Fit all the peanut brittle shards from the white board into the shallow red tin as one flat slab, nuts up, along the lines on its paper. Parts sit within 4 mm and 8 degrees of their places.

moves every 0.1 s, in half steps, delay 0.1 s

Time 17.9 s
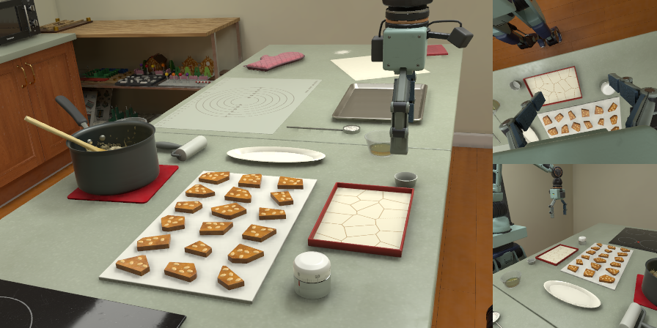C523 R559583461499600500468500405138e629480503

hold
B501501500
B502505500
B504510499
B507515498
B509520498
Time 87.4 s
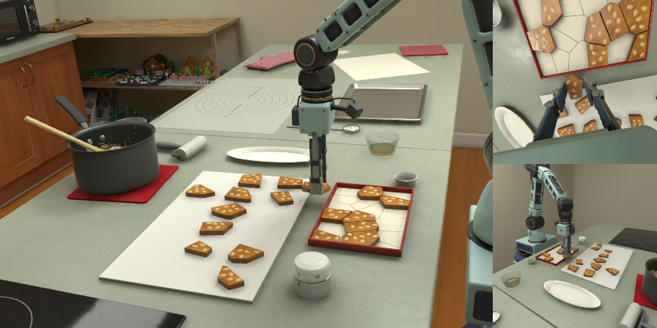C523 R533627518499600500472500404039e586510469

R566508499498506498500
R541510500498504498500
R520510500
R506506501
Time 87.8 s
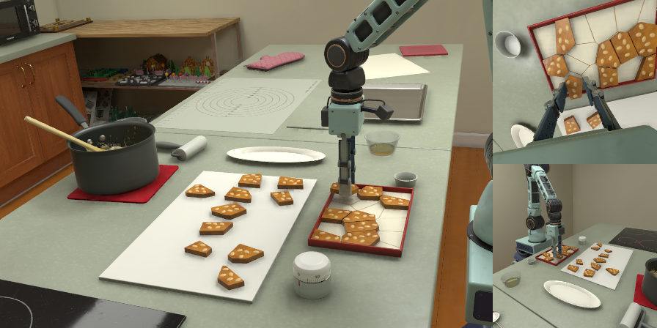C523 R546630518499600500468500405039e596508467

R500504500
hold
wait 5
R500502500
R500506498
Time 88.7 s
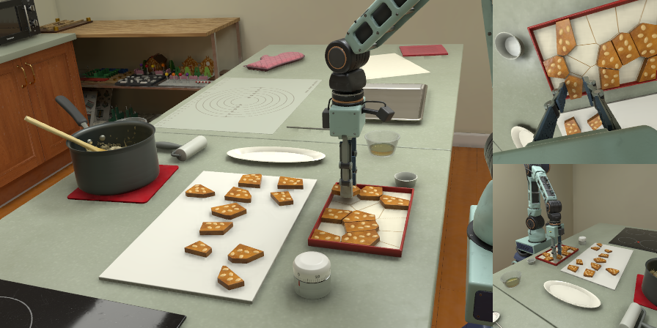C523 R546630518500600500468500405039e596508468

R500510498
R498514500
R500516502
R502516502
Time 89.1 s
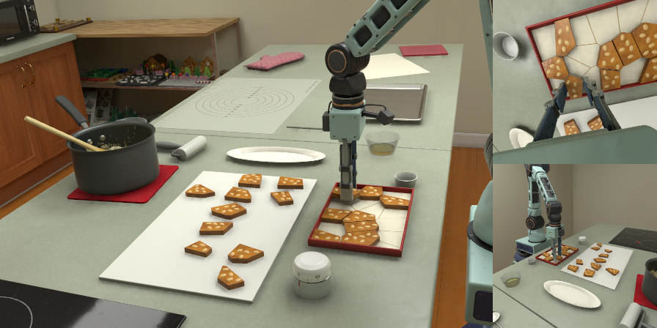C523 R546633518500600500468500405039e593508468

R502510502502498500500
R500502502
hold
hold
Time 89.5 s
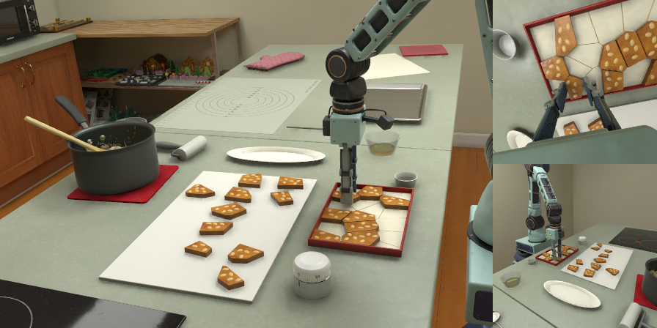C523 R546634518500600501469501405039e593509468

R500500500500500500510
R500500500500500500508
hold
hold
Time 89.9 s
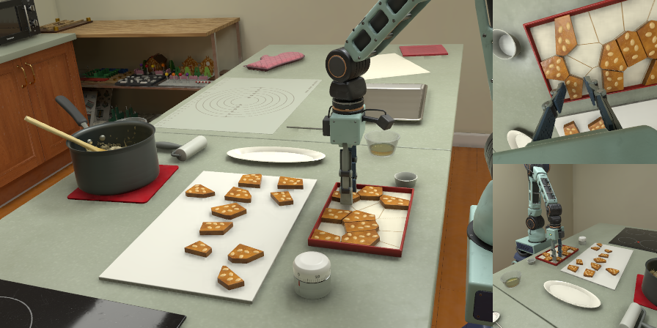C523 R546634518500600501469501405048e593509468

R500498500
R500486500
R496472501500500500512
R472470508
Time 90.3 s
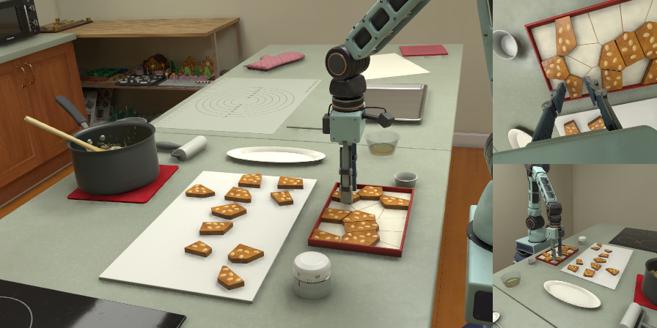C523 R546632519500600501469501405047e594508468

R444476515
R414484521
R392486526
R383488531e407532515
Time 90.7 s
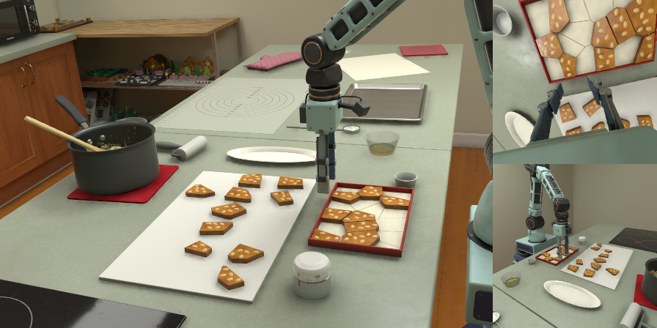C523 R532627522500600501469501405059e587510469

R381490530
R384492529500502502500
R383492531
R383494533
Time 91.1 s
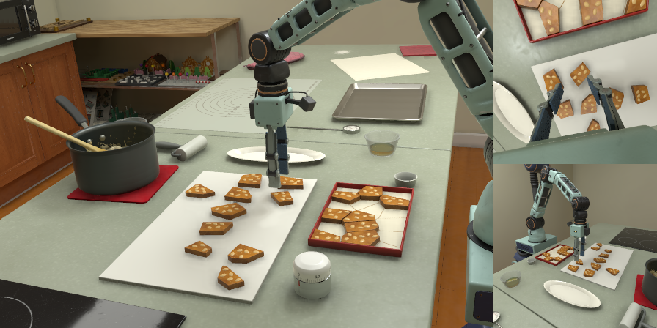C523 R503624529501600500468500405059e563521475

R381498532
R385500531
R385500531
R396504529
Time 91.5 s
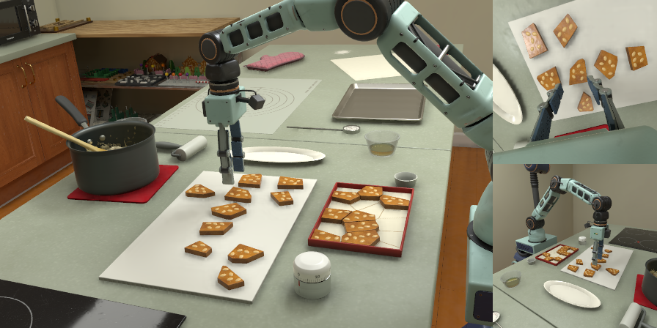C523 R477624536501600500468500405059e545538483

R413506525
R437506517
R456508513
R478508508
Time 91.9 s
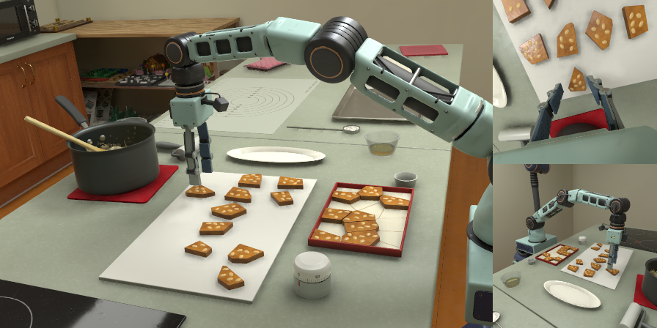C523 R464625539501600500468500405059e537552490

R491506502
hold
hold
hold
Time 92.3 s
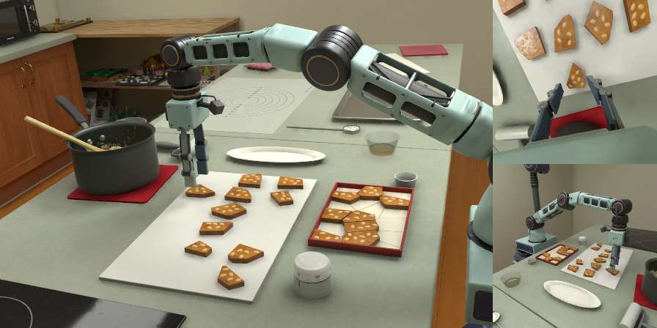C523 R462627540500600500468500405059e535555492

hold
hold
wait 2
R500518500
R500534500
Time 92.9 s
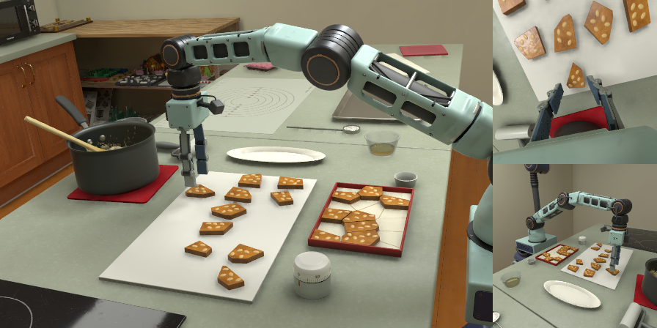C523 R462628540500600500468500405059e535555491

R500534500
R500522500
R502512500
R500506500502500500484
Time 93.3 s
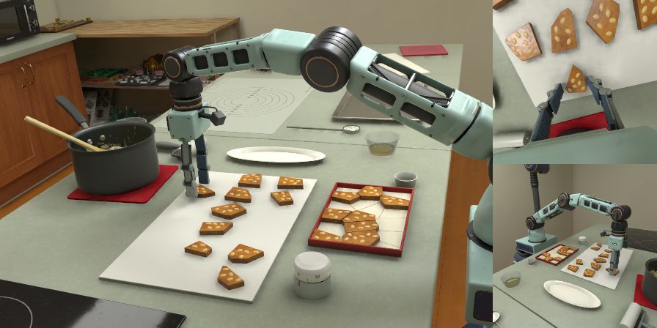C523 R462633540500600500468500405059e535556491

hold
R500500500500500500500
hold
R500498502
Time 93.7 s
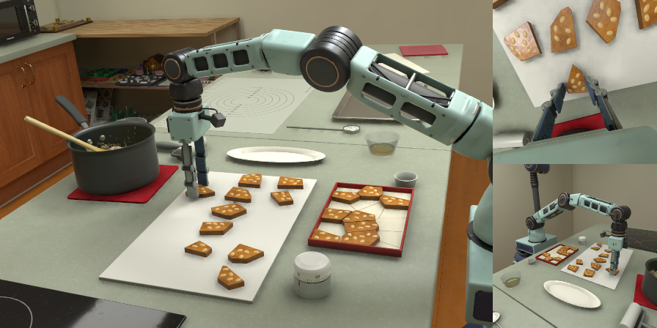C523 R462634540500600501468501405047e535556491

R500484500500500500495
R504470499500498500500
R527470489500488500500
R554480479500478500500e532426464
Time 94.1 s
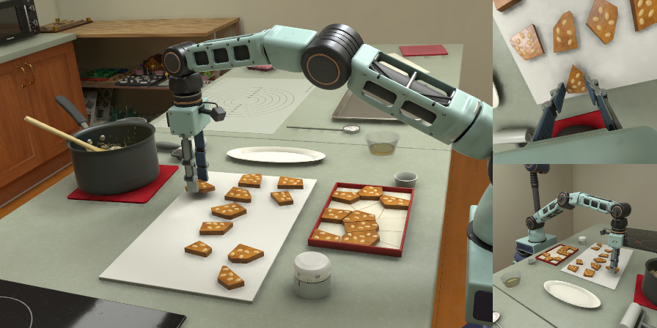C523 R464629539500600501472501404047e537552490

R583486466500464500500
R603490458500456498500
R613492456500452498500
R616496455498450498500
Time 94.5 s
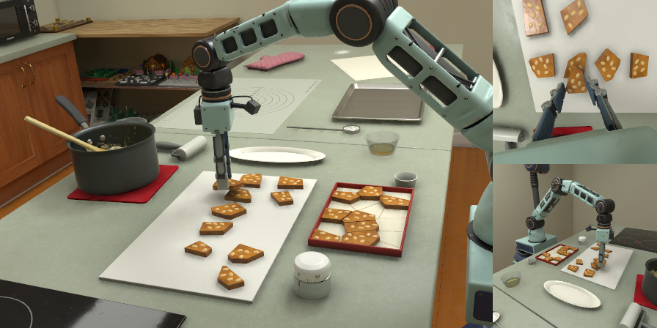C523 R482627532499600501498501400047e547535482

R614498454499452496500
R611500456499452496500
R614498454498450498500
R613500456498450498500
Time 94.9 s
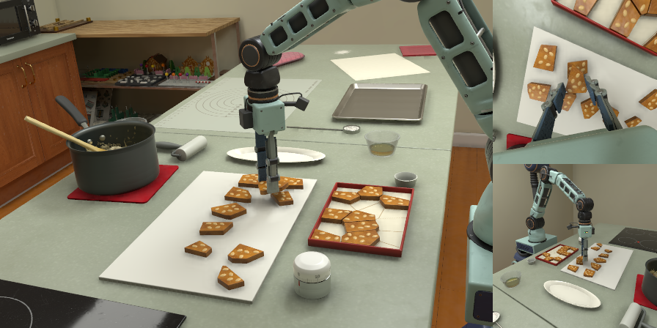C523 R506626523499600501535502406047e567519475

R611502456498452498500
R611502458499452496500
R613504456499452496500
R610506456500454498500
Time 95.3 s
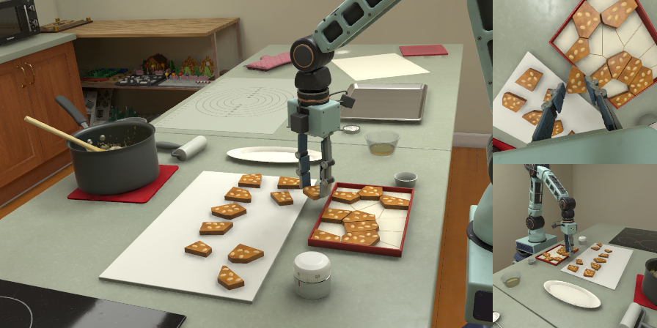C523 R534627512499600501570501429047e594508468

R598506461500458498500
R585508467498464498500
R560508476498474498500
R538508485498482498500
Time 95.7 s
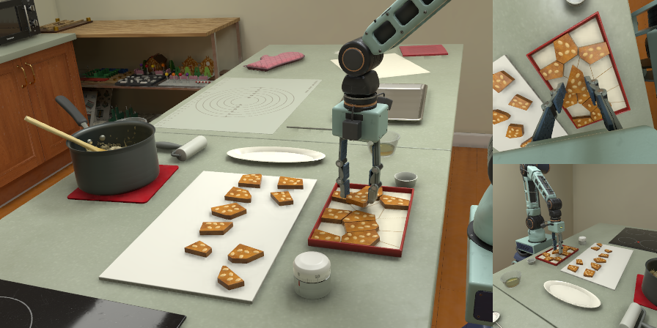C523 R551628505498600501586502449047e608507463

R520508494
R506508499
R500504500500500498500
hold
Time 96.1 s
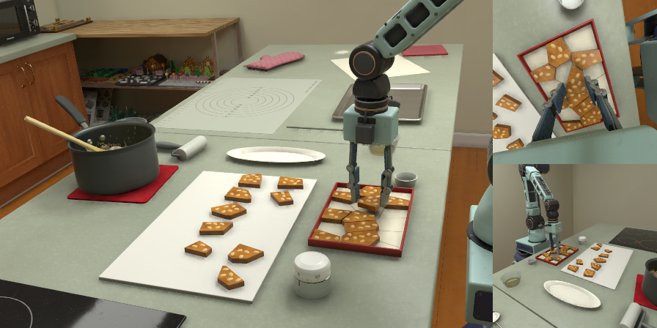C523 R555630504499600500589501454047e611507461

hold
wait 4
R500504502
R499506504500500502500
R500510502
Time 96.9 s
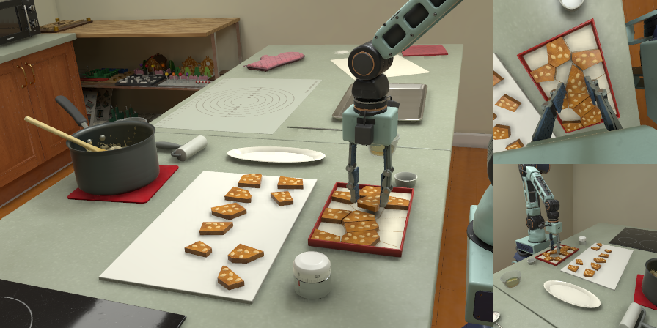C523 R555630504500600501589500454047e610507462

R500514500
R500518500
R500516498
R500508498
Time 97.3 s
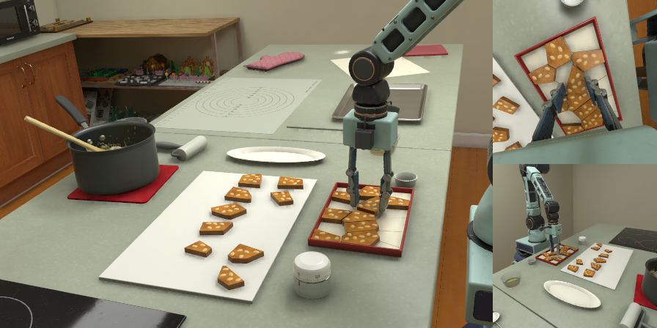C523 R555634504499600500589501454047e608507463

hold
hold
R500502500500500500510
R500500500500500500508
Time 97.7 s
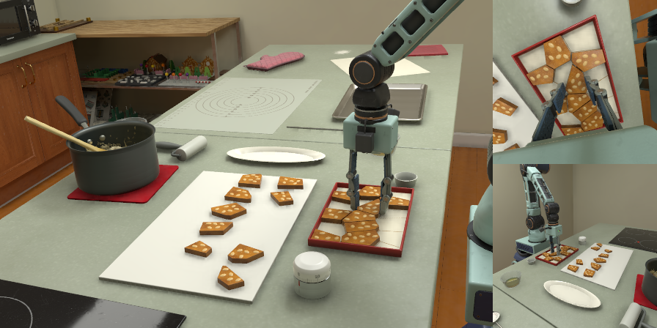C523 R555634504499600500589501454049e608507463

hold
R500500500
R500492500
R500478500
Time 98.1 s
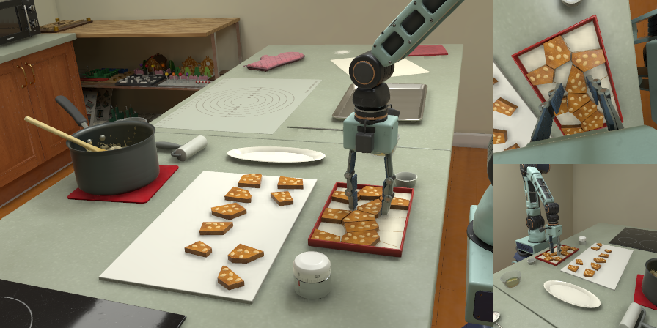C523 R555634504499600500589501454056e608507463

R485470495500502500500
R458474485500506500500
R425480476500510500503
R399484466500514500500
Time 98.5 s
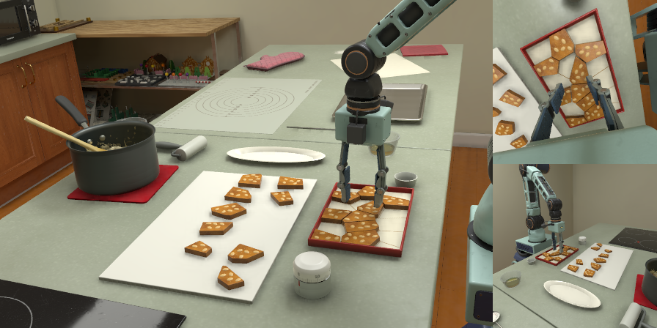C523 R549629502499600501587501451056e609507462

R382486461498516500500
R378488458498516500500
R382490461500516500500
R382492461500514502500e417520497
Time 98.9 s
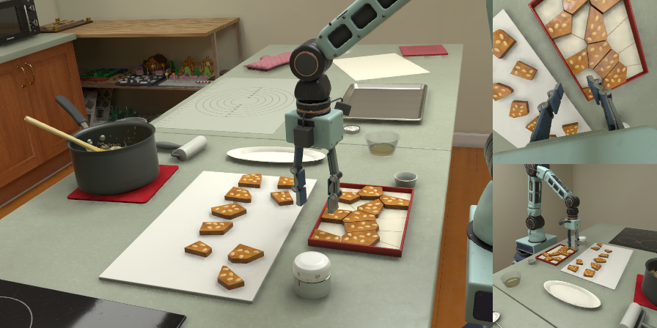C523 R520625492500600501580500440059e590509465

R378496460500516502500
R376496458500516502500
R380498460500516502500
R382500461500516502500
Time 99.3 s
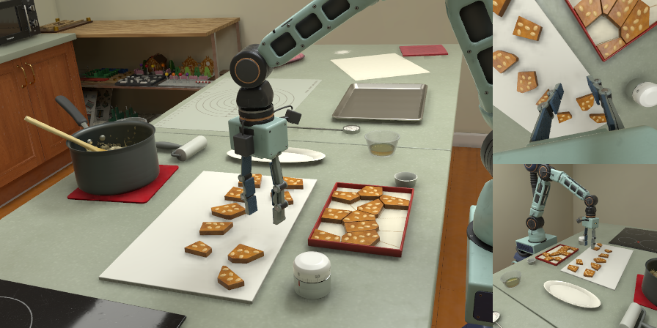C523 R497624484501600500574500432059e575514464

R385502462500514502500
R401504467499512504500
R425506476499510504500
R448508485500508502500
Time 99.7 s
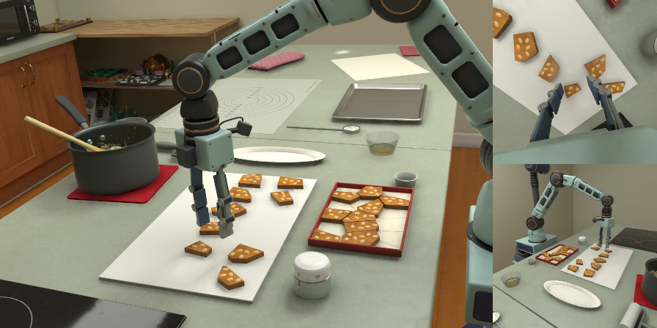C523 R474625476500600500566500425059e556524462

R469510491
R486508497
R498504500
hold
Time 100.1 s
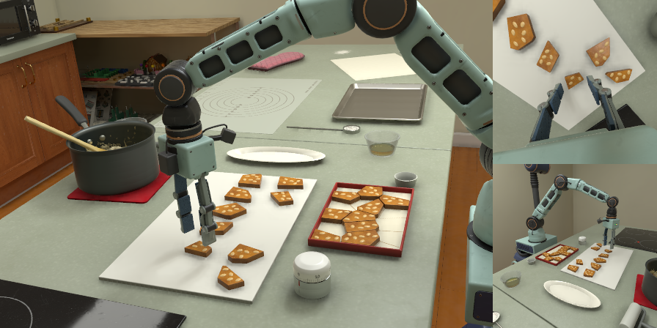C523 R468626474500600500564500423059e550529461

hold
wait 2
Re503506496
Re505514495
R500498500e509520498
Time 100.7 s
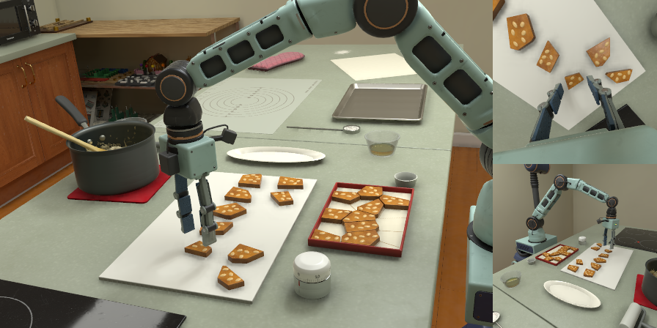C523 R468627474499600500564500423059e551530461

Re510524500
Re510528500
Re508530500
R500500500e508530500
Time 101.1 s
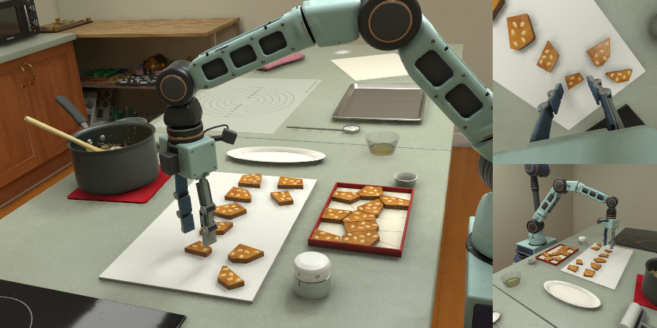C523 R468626474499600500564500423059e552534461

Re506526501
R500502500e504520501
R498502500e502512500
Re502506500
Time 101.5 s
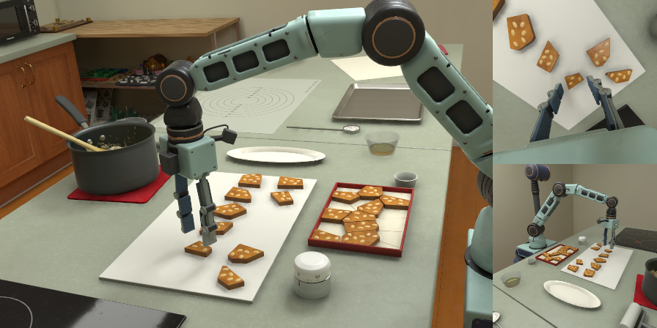C523 R468627474499600500564500423059e553540461

hold
hold
R500502500
R500516500
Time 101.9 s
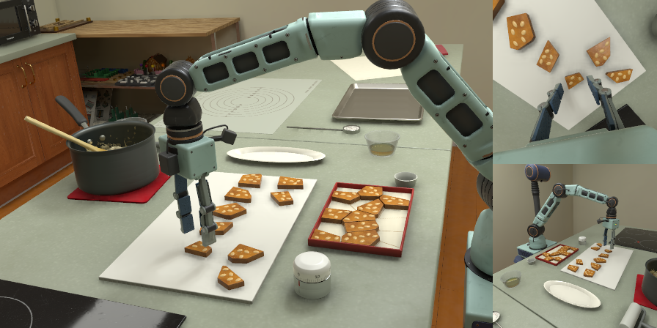C523 R468627474499600500564500423059e553541461

R500530498502502500500
R500530498
R500522500
R500514502
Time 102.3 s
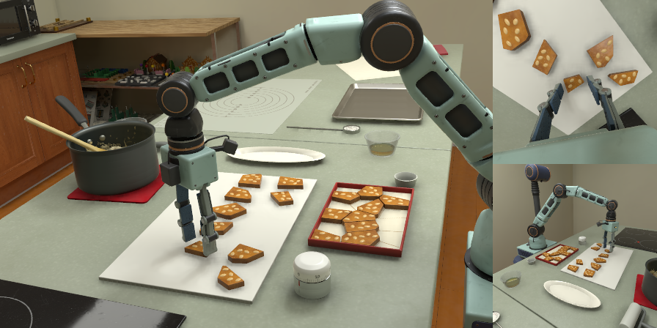C523 R468632474499600501563501423059e553541461

R500506500500500500483
hold
hold
hold
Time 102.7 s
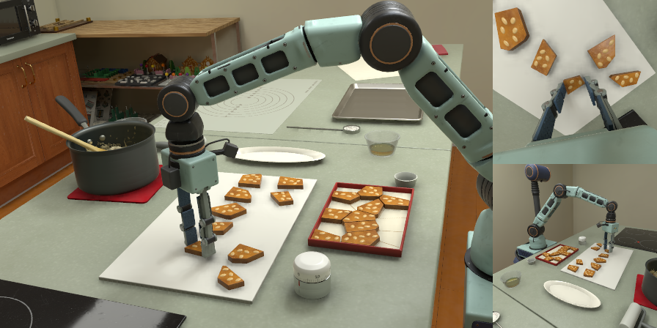C523 R468633474499600501563501423046e552541461

R500498500
R500484500500500500495
R506470499
R529472498500498500500
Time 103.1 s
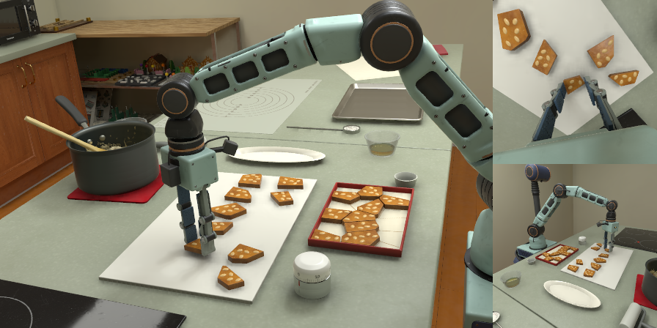C523 R468631474499600501563501423046e553541461

R558482496500496500500
R590488492500496500500
R613490489500494498500
R621492489498494498500
